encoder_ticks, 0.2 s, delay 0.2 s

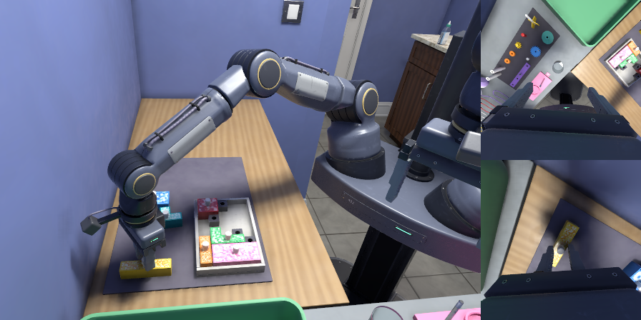R joints 7 66 -5 46 -17 66 3, 654 -296 52, 0 0 -100, -9 -100 0, 28. L joints -25 19 0 89 -18 81 29, 430 117 334, 0 0 -100, 0 -100 0, 110. Torso joints 538. Base. Camera 871 143 627, -62 -55 -56, -70 71 7
2130,2801,1994,2567,1856,2798,2078,28,1762,2261,2047,3064,1840,2972,2381,110,538,0,0,2048

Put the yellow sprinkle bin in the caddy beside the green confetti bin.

2131,2806,1994,2565,1856,2794,2078,28,1762,2261,2047,3064,1840,2972,2382,110,538,0,0,2048
